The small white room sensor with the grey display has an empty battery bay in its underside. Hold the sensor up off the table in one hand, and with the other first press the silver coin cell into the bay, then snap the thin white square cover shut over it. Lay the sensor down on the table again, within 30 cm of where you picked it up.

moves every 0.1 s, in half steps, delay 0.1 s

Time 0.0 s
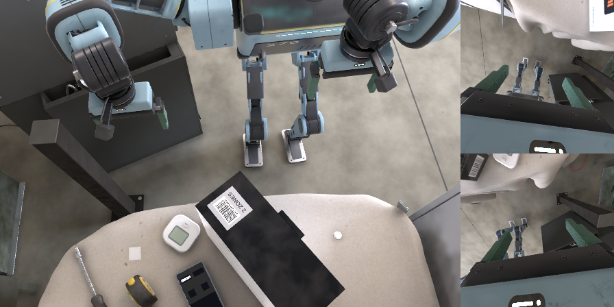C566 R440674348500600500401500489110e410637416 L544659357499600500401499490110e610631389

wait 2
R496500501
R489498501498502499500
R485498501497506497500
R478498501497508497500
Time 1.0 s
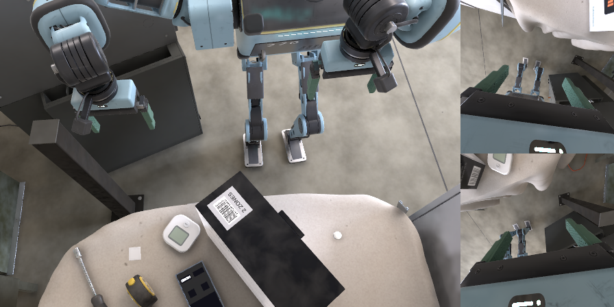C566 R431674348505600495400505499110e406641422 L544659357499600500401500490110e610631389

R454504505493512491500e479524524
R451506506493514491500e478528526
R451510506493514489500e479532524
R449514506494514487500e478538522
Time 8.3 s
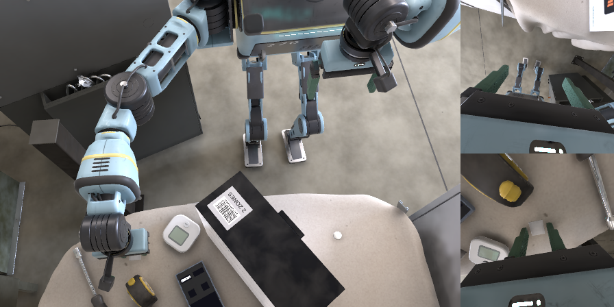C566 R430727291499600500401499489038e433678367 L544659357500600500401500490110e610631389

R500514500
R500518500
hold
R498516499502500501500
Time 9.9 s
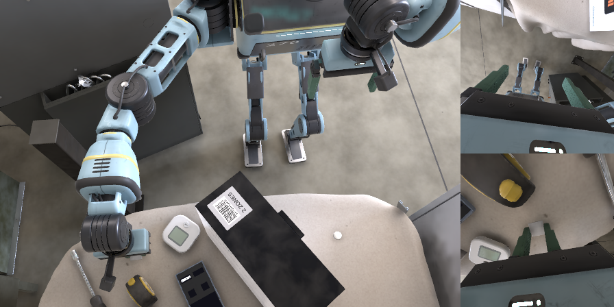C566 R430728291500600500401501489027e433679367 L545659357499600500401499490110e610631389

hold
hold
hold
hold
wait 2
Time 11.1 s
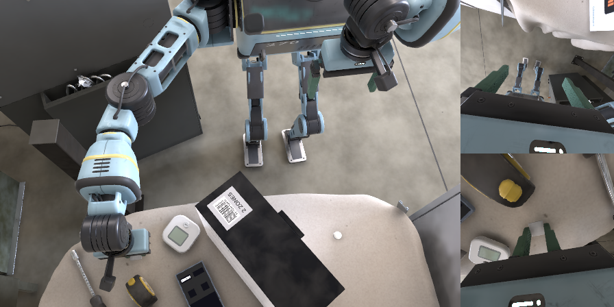C566 R430728291500600500401500489027e433679367 L544659357499600500400499490110e610631389

R509470510501506496500 L486500478494510523500
R525446519504512489500 L481500470493512533482
R542434531507518481500 L478498465489516543500
R555430542507524473500 L476496460487520550487e554540485
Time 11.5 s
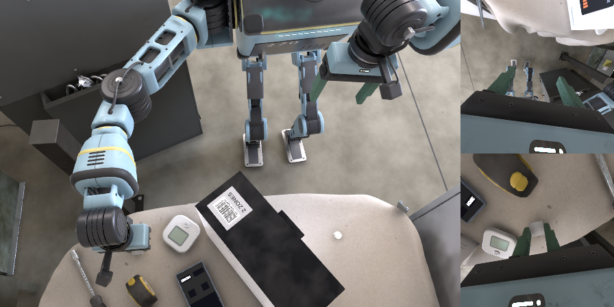C566 R434720294506600502400506495027e431677369 L541659351478598496402478499084e615635387

R563432549509528469500 L473496457484520552500
R566430553510530465500 L472494459484520552486
R570430554510530465500e462490531 L474494459486520552500
R571430552510530465500e463492534 L476492460486520552487
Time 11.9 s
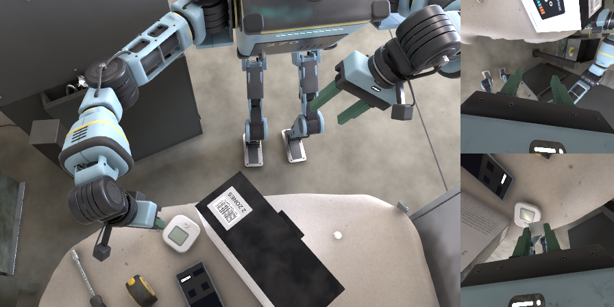C566 R447704304529596504405528517027e423674375 L535658343442581492419444517057e625645383

R571428552512530464500e465498534 L475492462486522552500
R572426550512530464500e471498530 L475490462486522552500
R572424542511530463500e474494527 L477488462486520552500
R574430536510532465500 L479494463487520550500
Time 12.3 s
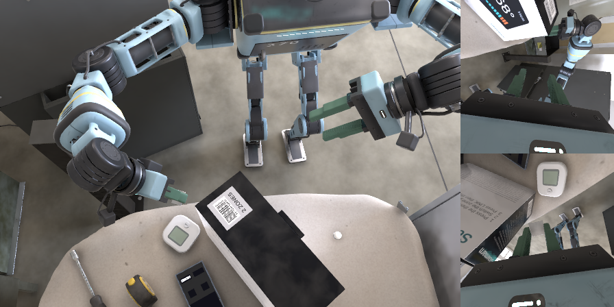C566 R463689315552585501421547540027e415672382 L530656334415552497450420535045e630661378

R576420524510532465500 L478484465484520552500
R577422516511530463500 L481494464486520552500
R578418506511530463500 L483490464486522552500
R579418504510530465500 L483490464487522550500
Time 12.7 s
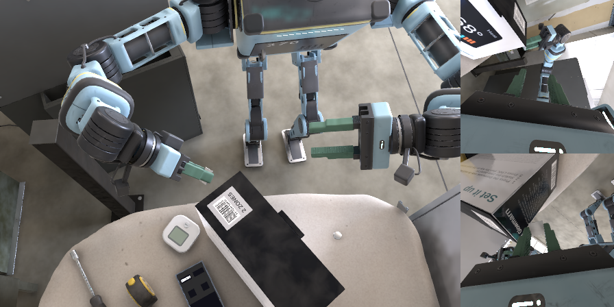C566 R479672320571570492447561559027e412672385 L526653326401515507490413548045e625681373

R579418504508530465500e501482503 L482490466487522550500
R577418503508530465500 L483488469486520552500
R573424502509530467500 L484486473487518549500
R570434499508526471500 L480486478490516541500
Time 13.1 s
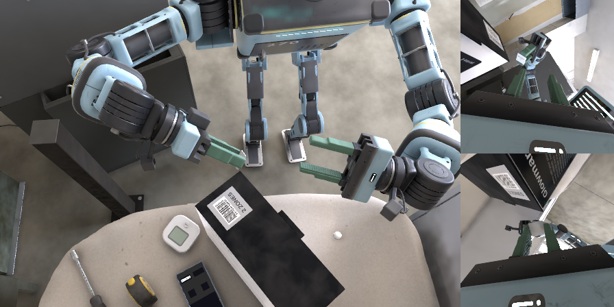C566 R496654320583551479479566572027e413668385 L522650319405479523531422555045e608693370

R562450498506520477500 L477486488492512529500
R550468496503514484500 L473488497496508518500
R534486495501508492500 L478490503497502509500
R520500496 L484492503
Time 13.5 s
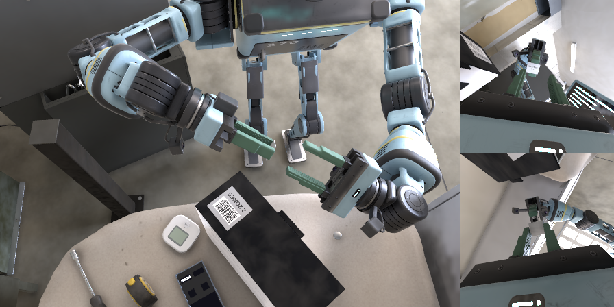C566 R509645320586539469498564577027e416665383 L517647317413462532549433555045e591688369

R508504496 L493496502500500500500
hold
hold
hold
L501502498
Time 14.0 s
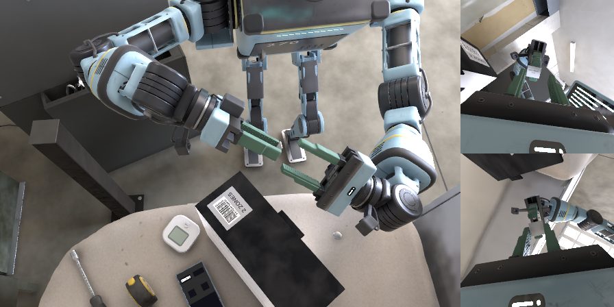C566 R510645319586539468499564577027e417665382 L516646317413462532550434556045e589688370

hold
R500500500
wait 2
L493500502
L486498504
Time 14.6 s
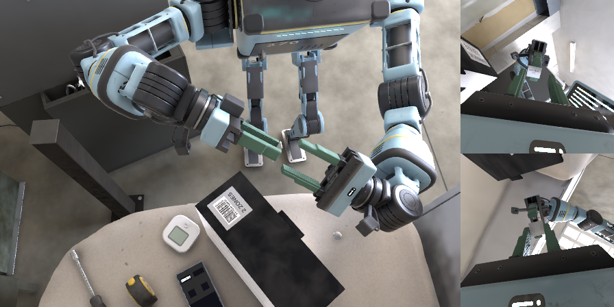C566 R511645319586539468499564577027e417665382 L516646317413462532550433556045e589687370

L478498507
L474498508503500499500
L477498507
L482496504500500500500
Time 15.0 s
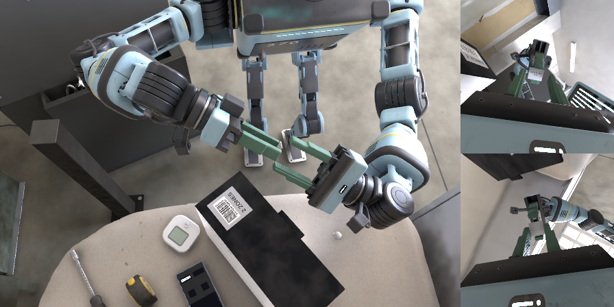C566 R511645319586539468499564577027e417665382 L511646318413462531549433555045e586688370

L488496504
L492496504
hold
hold
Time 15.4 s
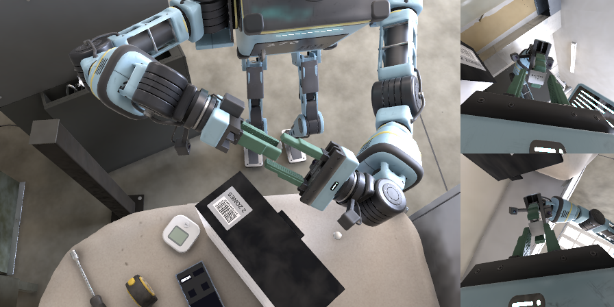C566 R510645319586539468499564577027e417665382 L509645319413462532549433555045e585688370

L501500498500500500482
hold
hold
hold
